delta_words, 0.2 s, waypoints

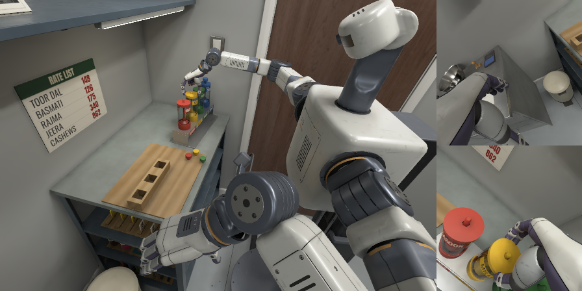R -108 489 1084, -1 100 -1, -99 0 17, 58, tips 15 11 124, 24 85 126, 6 83 125, -10 42 56, -22 42 51. L -34 404 192, 0 100 0, 100 0 -8, 96, tips 15 12 123, 21 -106 124, 4 -106 125, -13 -107 122, -28 -104 102. Base. Camera 1589, 4 61 79, 100 -7 0

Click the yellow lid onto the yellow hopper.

R down 7 close 15t502533493i498483498m500482496r500500500l500500500 B500500500
